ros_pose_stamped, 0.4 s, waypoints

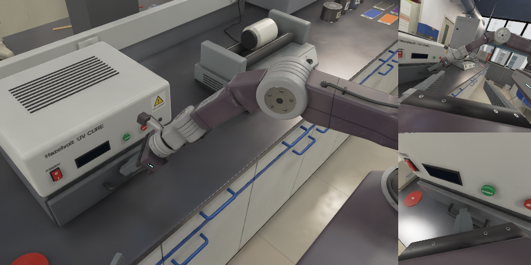R 652 78 95, 54 43 -73, 62 -78 0, 0. L 330 242 234, 45 -89 -7, -89 -45 11, 110. Camera 105 362 787, 50 -53 -68, -71 -70 2
right_pose: {position: {x: 0.6522, y: 0.0781, z: 0.0945}, orientation: {x: -0.877, y: -0.306, z: -0.350, w: 0.122}}
right_gripper: {position: 0.0000}
left_pose: {position: {x: 0.3300, y: 0.2418, z: 0.2337}, orientation: {x: 0.643, y: -0.349, z: 0.559, w: 0.391}}
left_gripper: {position: 0.1100}

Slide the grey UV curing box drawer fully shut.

right_pose: {position: {x: 0.6541, y: 0.0778, z: 0.0943}, orientation: {x: -0.877, y: -0.306, z: -0.350, w: 0.122}}
left_pose: {position: {x: 0.3325, y: 0.2420, z: 0.2329}, orientation: {x: 0.643, y: -0.349, z: 0.559, w: 0.391}}
